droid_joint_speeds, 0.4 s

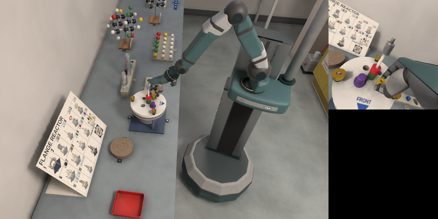R joints 71 27 126 -15 22, 251 -483 175, 25 -4 -97, 3 -100 4, 5, tips 18 32 124, 16 60 125, 6 45 63. Torso joints 700. Base. Camera 1177 -126 1173, -64 -20 -74, -35 93 5

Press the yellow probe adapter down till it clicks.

[-0.01, 0.01, -0.02, 0.03, -0.15, 1.00, 0.000, 0.000, 0.000, 0.000, 0.000, 0.000, 0.000, 0.000, 0.000, 0.000, 0.000, 0.000, 0.000]
